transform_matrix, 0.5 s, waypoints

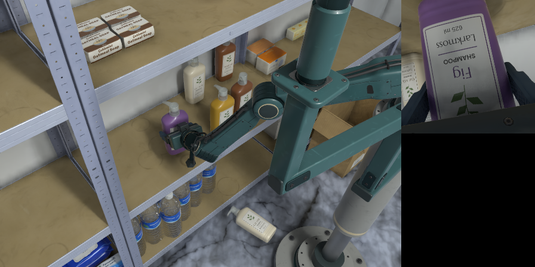R 595 279 587, 87 -16 -47, 18 98 0, 90. Camera -131 777 1519, 51 -44 -74, -64 -76 0
matrix: -0.462 0.185 0.868 0.595 0.091 0.983 -0.161 0.279 -0.882 0.004 -0.471 0.587; gripper: 0.090

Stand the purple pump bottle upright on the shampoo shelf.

matrix: -0.466 -0.002 0.885 0.631 -0.004 1.000 0.000 0.311 -0.885 -0.003 -0.466 0.573; gripper: 0.080
